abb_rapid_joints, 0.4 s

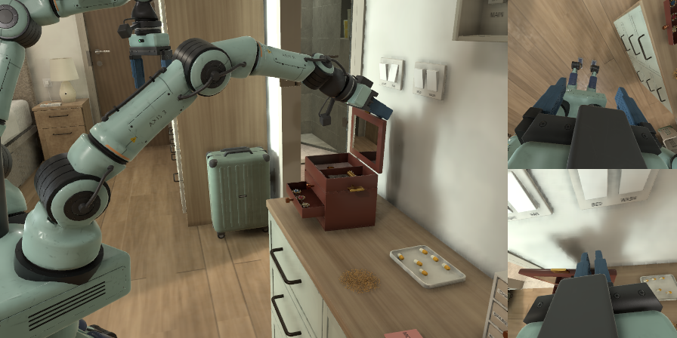R joints 16 30 -4 58 -57 25 51, 579 -548 301, 66 -55 -51, -64 -77 0, 13. L joints -49 22 -1 71 -19 97 46, 295 -39 389, 0 0 -100, 0 -100 0, 94. Torso joints 278. Camera -444 -813 519, 79 51 -34, 53 -84 -4
T_ROB_R: MoveAbsJ [16.5,30.2,-4.1,58.3,-56.9,25.5,50.8], vmax, fine, tool0;
T_ROB_R: g_MoveTo 13.0;
T_ROB_L: MoveAbsJ [-49.4,21.8,-1.2,70.7,-19.4,96.5,46.1], vmax, fine, tool0;
T_ROB_L: g_MoveTo 94.0;
Set_torso [277.5];

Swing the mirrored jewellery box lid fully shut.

T_ROB_R: MoveAbsJ [10.7,21.0,-5.9,76.8,-58.0,30.6,56.8], vmax, fine, tool0;
T_ROB_R: g_MoveTo 13.2;
